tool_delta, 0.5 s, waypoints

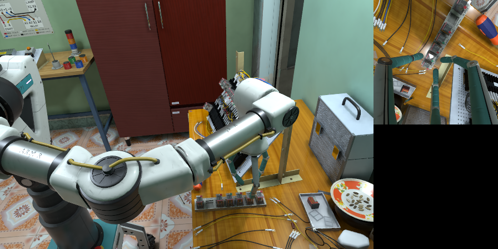R 120 599 527, -2 100 1, -2 -1 100, 42, tips 0 -42 199, 17 10 200, -17 10 199. Base. Camera 672, -6 57 82, 99 11 0

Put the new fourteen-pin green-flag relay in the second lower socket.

R498499539501498501499t500500500i500500500m500500500 B500500500
